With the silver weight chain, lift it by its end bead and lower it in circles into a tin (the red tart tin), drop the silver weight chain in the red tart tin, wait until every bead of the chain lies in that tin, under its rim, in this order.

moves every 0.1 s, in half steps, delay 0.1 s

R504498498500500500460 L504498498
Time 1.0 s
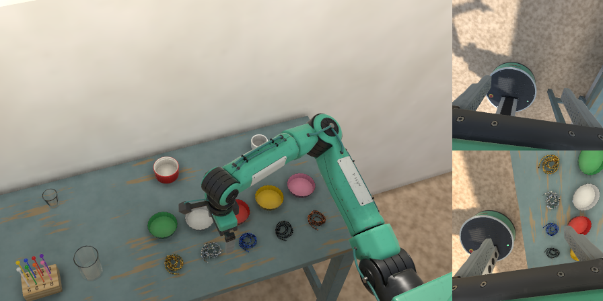C551 R497812427500600500464500593110e567778484 L503805313501600500462500593110e570762249

R501508502500508500460
R496526506500522500460
R491550514500538500460
R486570521500554500460
R482582523500562500468
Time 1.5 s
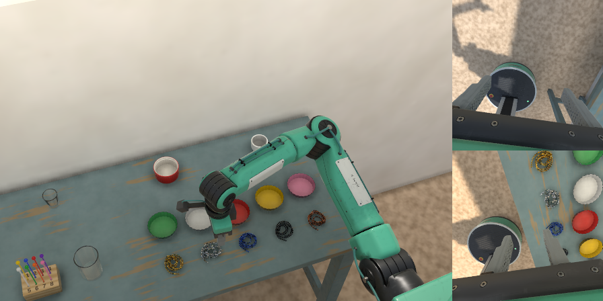C551 R494822430500600500490500599028e567784486 L503805313501600500462500593110e570762249

R482584523501564502500
R483584520501564502500
R485584519501564502500
R488584520500564500500
R488586520500564500500
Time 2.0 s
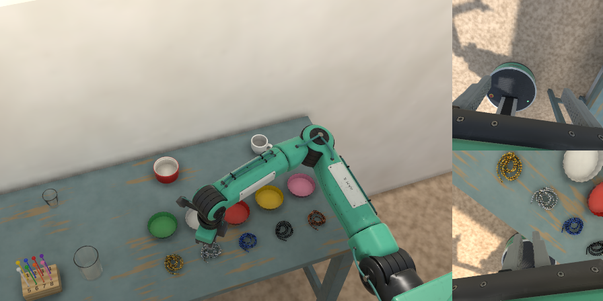C551 R489846436500600500548500588016e566796489 L503805313501600500462500593110e570762249

R489586517501564502500
R489586514501564502500
R491578514501558502500
R494566510500550500500
R496552506500540500500
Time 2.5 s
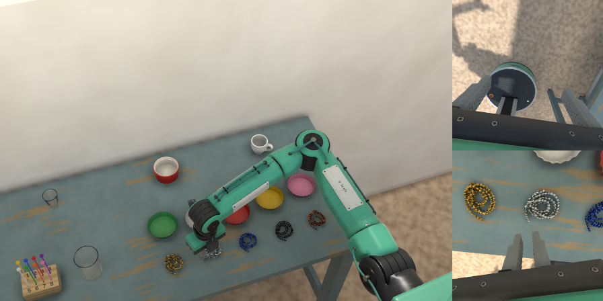C551 R486868440501600500587499550016e564801489 L503805313501600500462500593110e570762249

R498538505501528502500
R501520502501516502500
hold
R504498500
R504498500498500501500
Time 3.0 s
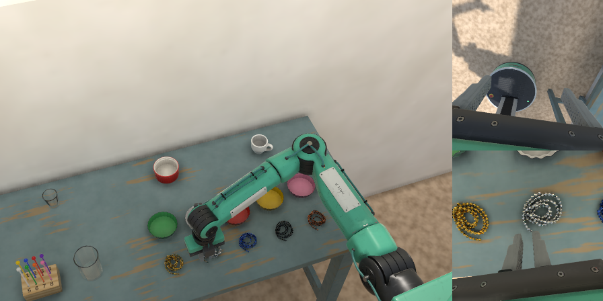C551 R485874441500600500593500537016e564804489 L503805313501600500462500593110e570762249

hold
hold
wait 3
R506494499
hold
hold
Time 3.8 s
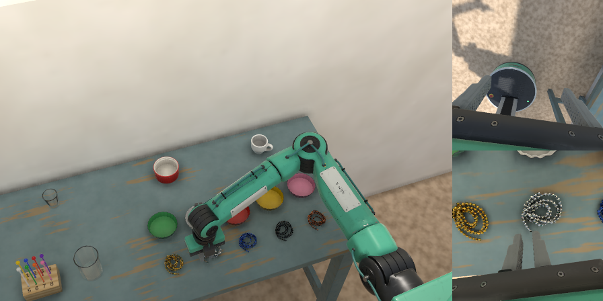C551 R485874441500600500593500537016e564802489 L503805313501600500462500593110e570762249

hold
R506512495500504500500
R509526491500508500500
R510532493500508500500
R507530496500506500500
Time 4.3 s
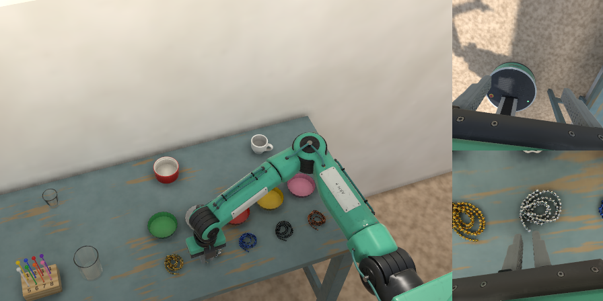C551 R486877439500600500594500534016e564804489 L503805313501600500462500593110e570762249

R505522497
R502514499501502502500
R502506499
R504502498
hold
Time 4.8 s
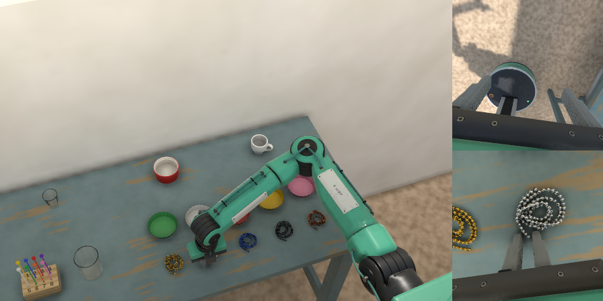C551 R487882439500600500595500531016e563806489 L503805313501600500462500593110e570762249

R504500498500500500484
hold
hold
hold
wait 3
R504486503
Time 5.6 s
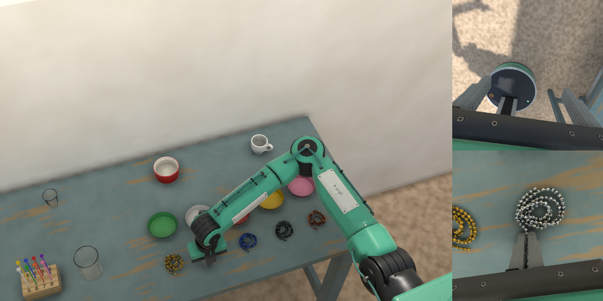C551 R487882439500600500595500531003e563807489 L503805313501600500462500593110e570762249

R505468504
R506444508
R510428511
R512408514
R513396516
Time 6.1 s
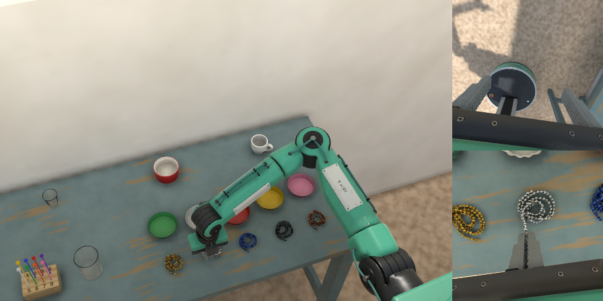C551 R488870441500600500595500531003e566796489 L503805313501600500462500593110e570762249

R511390517
R511390517
R512390514
R511388512
R509390509
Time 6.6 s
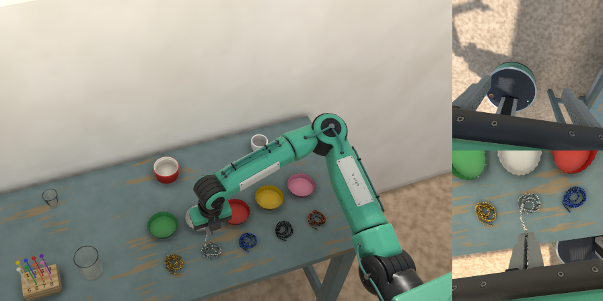C551 R490838446499600500595501531003e574779488 L503805313501600500462500593110e570762249

R505390506
R504390503e502454481
R504392498503500501500
R504390498505500504500
R504390498504500507500
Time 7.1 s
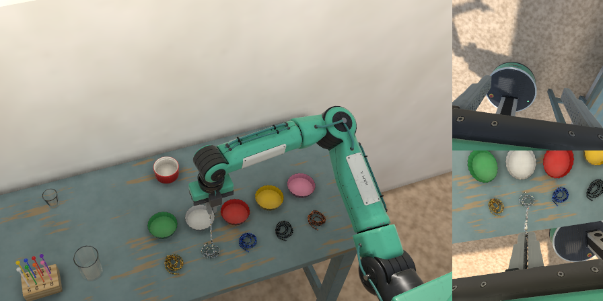C551 R490812447499600501595501531003e576770484 L503805313501600500462500593110e570763249

R504390500505500509500
R503390501507500510500
R502392499508500512500
R504392498509500513500
R504392498509500513500
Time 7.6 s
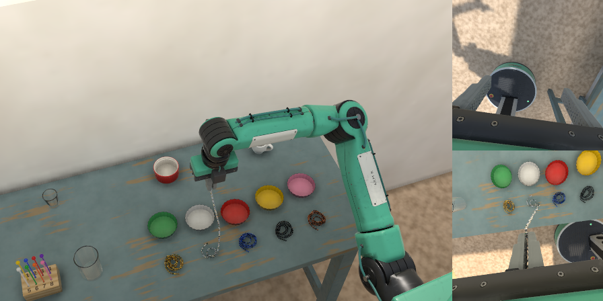C551 R490783447490599507595507532003e579756477 L503805313501600500462500593110e570762249

R504392498509500513500
R502390499507500514500
R502390499508500512500
R503390501508500512500
R504390500508500512500
